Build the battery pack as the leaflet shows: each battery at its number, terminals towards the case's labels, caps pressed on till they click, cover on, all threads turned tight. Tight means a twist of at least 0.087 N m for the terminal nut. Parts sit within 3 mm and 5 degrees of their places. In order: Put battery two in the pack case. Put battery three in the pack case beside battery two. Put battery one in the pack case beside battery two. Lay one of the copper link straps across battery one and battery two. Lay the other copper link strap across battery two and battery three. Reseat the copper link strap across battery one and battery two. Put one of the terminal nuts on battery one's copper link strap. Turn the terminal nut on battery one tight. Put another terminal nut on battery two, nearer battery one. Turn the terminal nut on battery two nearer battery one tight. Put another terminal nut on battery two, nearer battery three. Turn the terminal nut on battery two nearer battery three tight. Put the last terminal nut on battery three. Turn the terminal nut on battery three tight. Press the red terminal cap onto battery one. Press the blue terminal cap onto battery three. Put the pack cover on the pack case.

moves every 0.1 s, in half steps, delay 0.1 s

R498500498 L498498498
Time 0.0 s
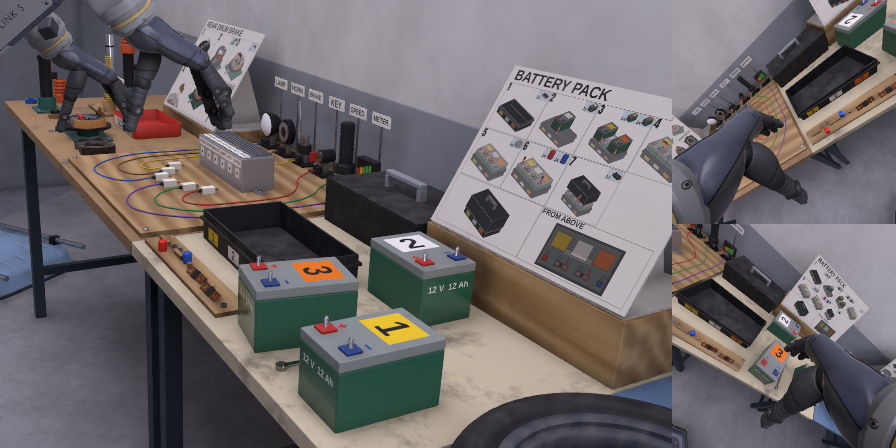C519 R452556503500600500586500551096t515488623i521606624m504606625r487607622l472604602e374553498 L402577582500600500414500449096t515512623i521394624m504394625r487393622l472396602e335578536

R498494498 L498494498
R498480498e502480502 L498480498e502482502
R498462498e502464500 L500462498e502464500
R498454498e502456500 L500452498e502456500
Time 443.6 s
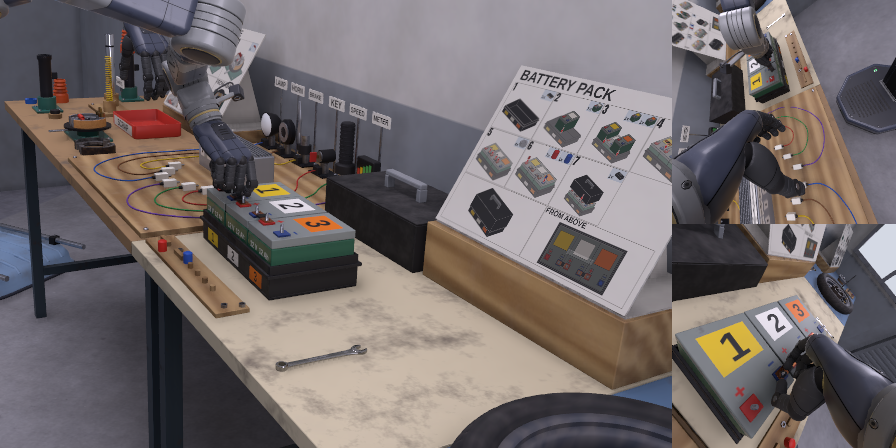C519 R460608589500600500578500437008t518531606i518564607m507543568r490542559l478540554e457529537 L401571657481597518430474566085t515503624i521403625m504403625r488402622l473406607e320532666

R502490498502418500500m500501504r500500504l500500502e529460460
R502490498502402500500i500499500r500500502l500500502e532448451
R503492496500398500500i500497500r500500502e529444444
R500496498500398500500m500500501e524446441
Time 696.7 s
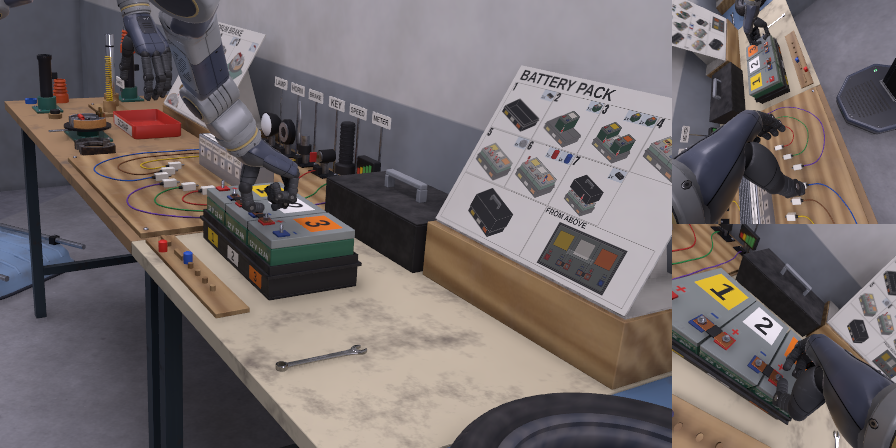C519 R479605559500600500583500556005t517532606i518561608m506543574r490540566l478539559e461508480 L401571657481597518430474566085t515503624i521403625m504403625r488402622l473406607e320532666

R498510500
R498508500
R498506498
R500504498
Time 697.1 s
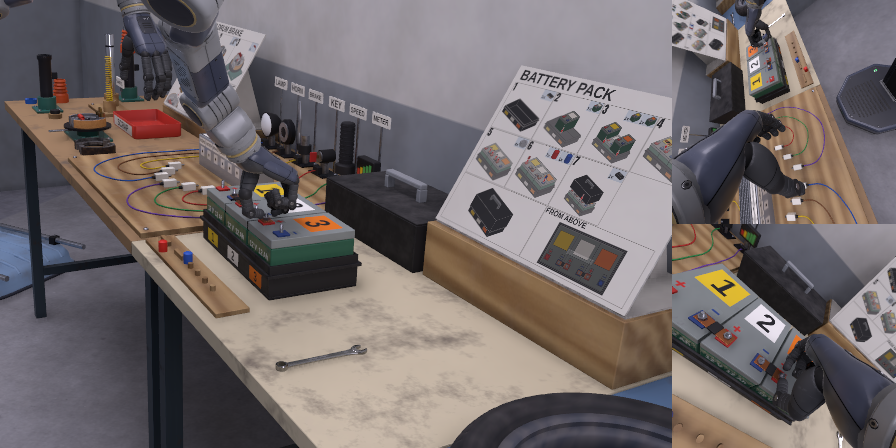C519 R479608559500600500583500556005t517532606i518561608m506543574r490540566l478539559e460511480 L401571656481597518430474566085t515503624i521403625m504403625r488402622l473406607e320532666

hold
R498500500
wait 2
Rt500504500i500496500
Ri500495500
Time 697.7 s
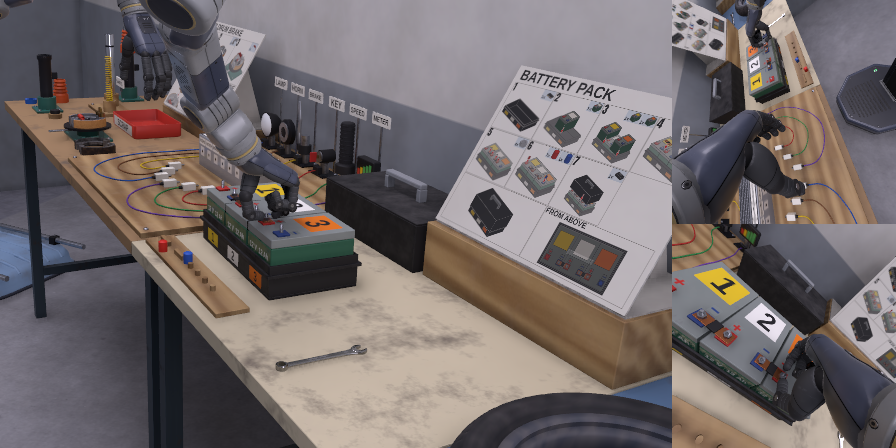C519 R479609558500600500583500556005t517532606i518561608m506543574r490540566l478539559e460511479 L401571657481597518430474566085t515503624i521403625m504403625r488402622l473406607e320532666

Rt500504500
Rt500498500i500495500
Ri500495500
Rt500499500i500499500
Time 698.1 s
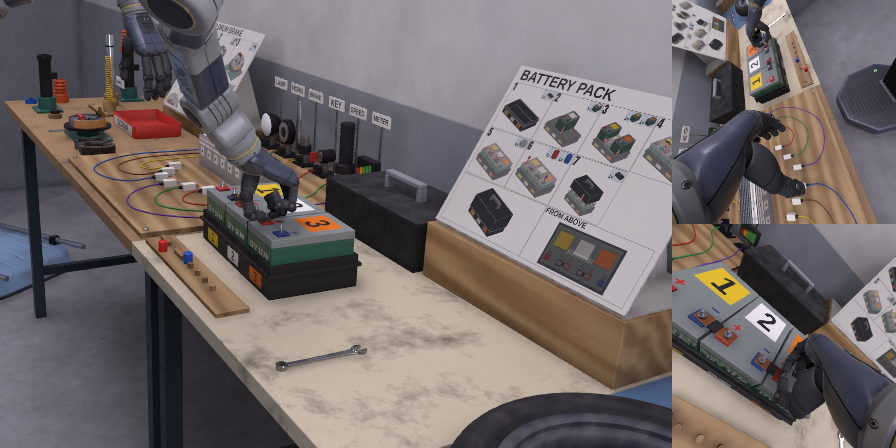C519 R479608558500600500583500556000t517535606i518557608m506543574r490540566l478539559e460511479 L401571656481597518430474566085t515503624i521403625m504403625r488402622l473406607e320532666

Rt501503498i501497497m500500499r500500499l501500499
R496502497500506500500t501505498i501497497m500500498r500500498
R496504497500512500500l501500498e501512506
R496504497500524500500m500500498r500501498
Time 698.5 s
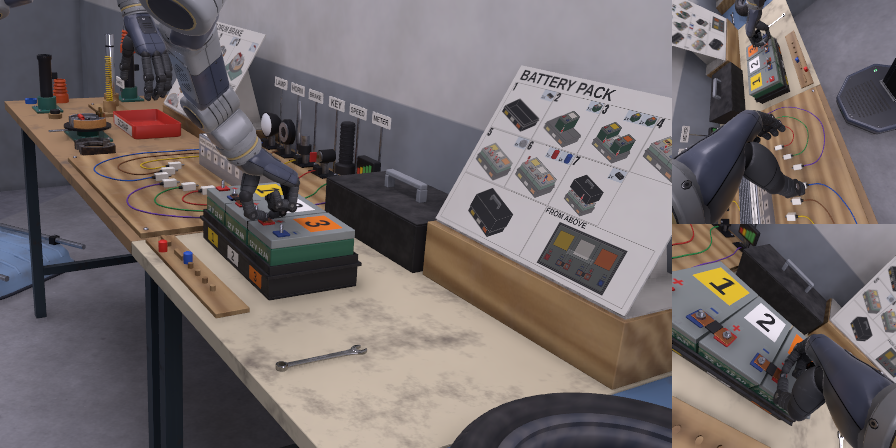C519 R479609558500600500584500554000t518534606i519555607m506543573r490540565l479539559e460512480 L401571657481597518430474566085t515503624i521403625m504403625r488402622l473406607e320532666

R496504499500534500500i501495498e500532512
R496504499500540500500t501504499i501494498m500500498r500501498l500501499
R496504499500540500500t501505498e502534523
R496504497500540500500t502506498i501493497l500501499
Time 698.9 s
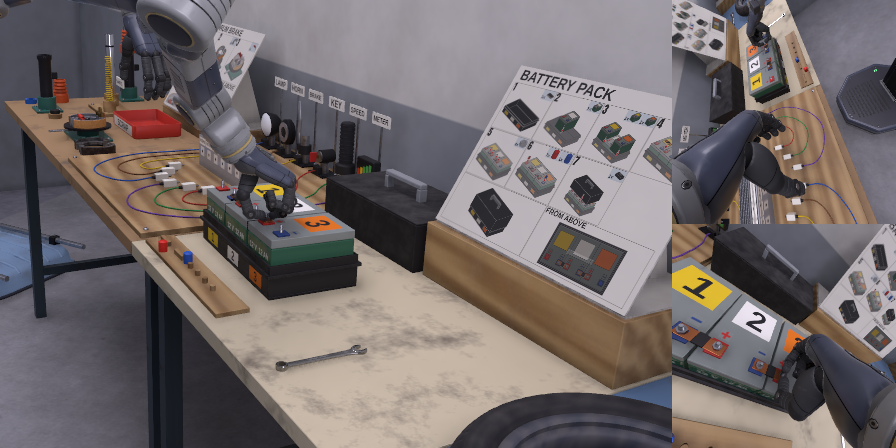C519 R479609558500600500594500534000t517535605i519556607m506543571r490541563l479539557e460517481 L401571656481597518430474566085t515503624i521403625m504403625r488402622l473406607e320532666

R496504499500542500500
R496504499500542500500t502507497i501491495m500501499r500500499l500500499
R498504500500540500500e501530531
R498504500500540500500t503508497i501490495m500500498r500500499l500500499
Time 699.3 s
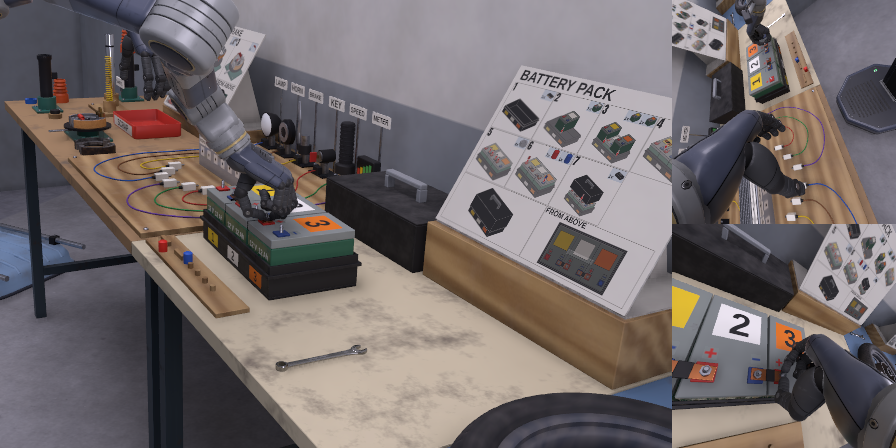C519 R479609558500600500600500504000t516535606i519556608m506543570r490541562l479540556e460525486 L401571656481597518430474566085t515503624i521403625m504403625r488402622l473406607e320532666

R498504500500542500500
R498504500500542502500t503510496i502489494m500500499r500500499e498530534
R496504499500540502500
R496504499498540500500t504511495i502488493m500500499r500501499l500500499
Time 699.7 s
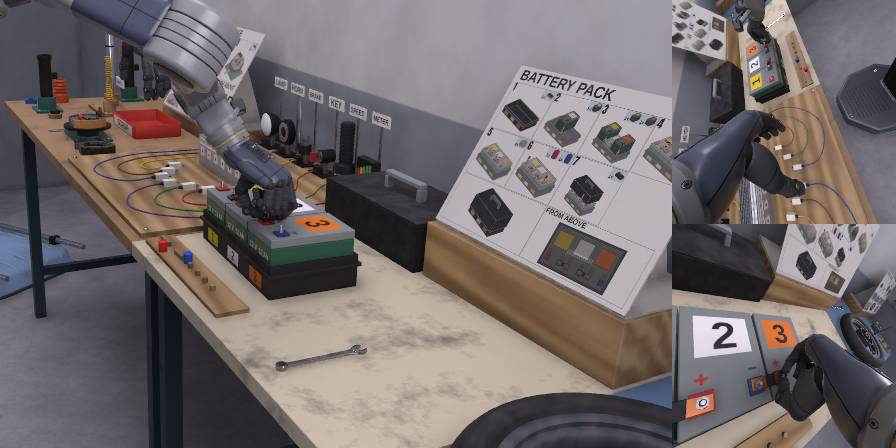C519 R478609558500600501596500473000t515535606i519556608m507544568r490541561l478540555e460530492 L401571656481597518430474566085t515503624i521403625m504403625r488402622l473406607e320532666

R496504499498538500500t505512494i503488492m500500499r500501499
R498504502500524500500
Rt504513493i500486491r500500499
hold
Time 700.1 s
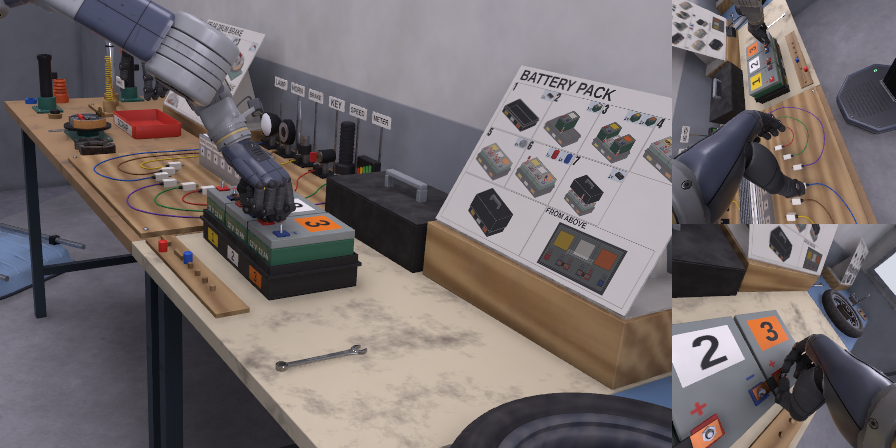C519 R478609558500600500587500450000t515535606i518556608m507544567r490542560l478540554e459535497 L401571656481597518430474566085t515503624i521403625m504403625r488402622l473406607e320532666

Rt505514492i503486491m500500499r500500499l501501499
Rt504511494i502489493
R500502502t501504498i500496498l500499500
R500500502t500499500i500501500m500500501r500500501l500499501e503494505
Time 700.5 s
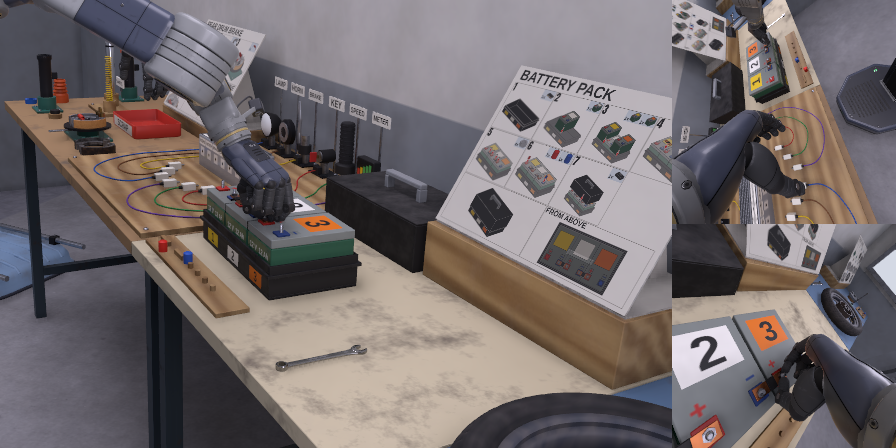C519 R478609558500600500587500450000t515535606i519556608m507544566r490542559l479541554e459535497 L401571656481597518430474566085t515503624i521403625m504403625r488402622l473406607e320532666

R500498502t500497500i500502500m500500501
R500494502t500496501i500504500
R498488500t500495500i500505500
R498480498500496500500t500489501i499513500m500500503r500500502l500500502
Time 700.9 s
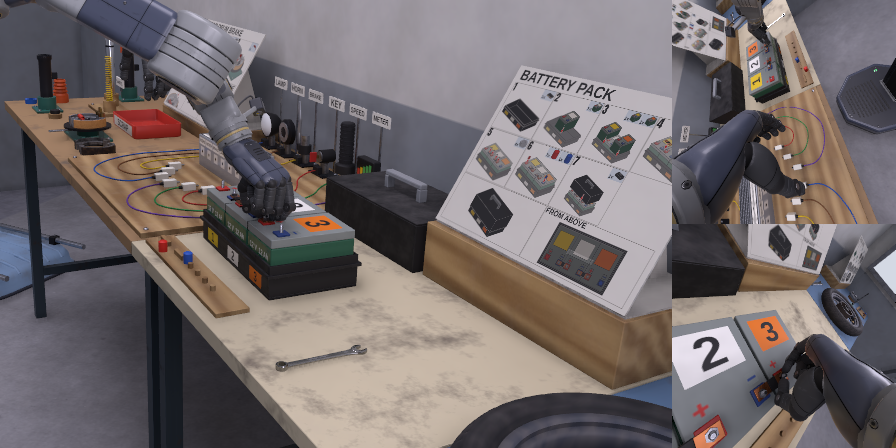C519 R478608558500600500587500450003t515532606i519558608m507544567r490542560l478540554e459535497 L401571657481597518430474566085t515503624i521403625m504403625r488402622l473406607e320532666

R499474496500480500500t499483504i497520500m500500505l500499503
R501474496500462500500t500487503i497518502m500500506l501499503e509464469
R500478498500440500500t500491502i498511502r500500502l501499503e507450455
R502482498500424500500e502442441
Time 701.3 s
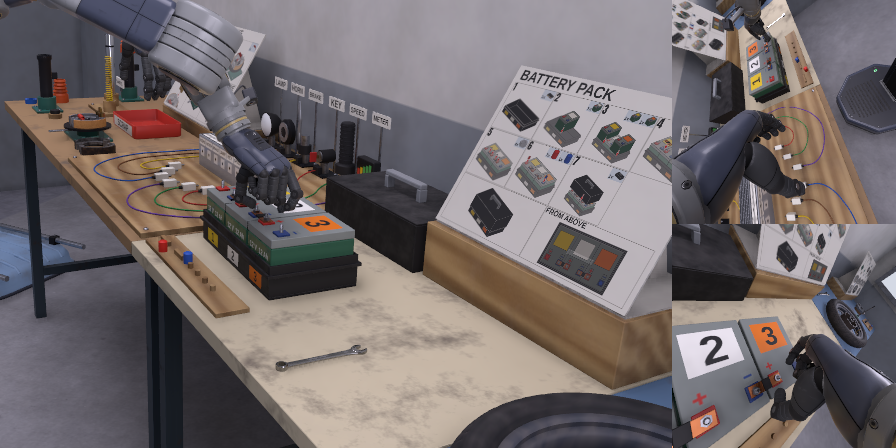C519 R478603558500600500593500464028t515517609i516577609m507544572r490542562l478539557e460530493 L401571657481597518430474566085t515503624i521403625m504403625r488402622l473406607e320532666

R500488498500420500500m500500501r500500502e496440437
R500494498502420500500e493440446
R500498500502424500500r500499501
R500498500502434500500r500499501
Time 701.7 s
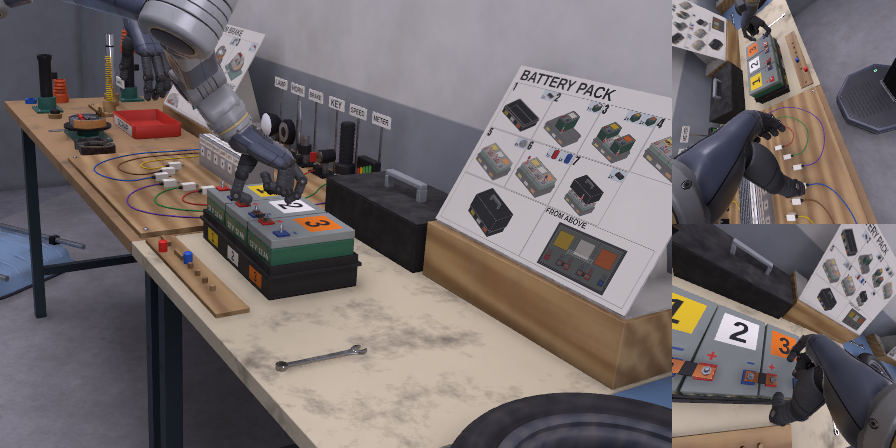C519 R479601558500600500598500522033t515514609i516580610m507544574r490542564l479539559e460517481 L401571656481597518430474566085t515503624i521403625m504403625r488402622l473406607e320532666

R498498500502462500500
R498498498500488500500r500499501
R500500498500498500500
R500500500
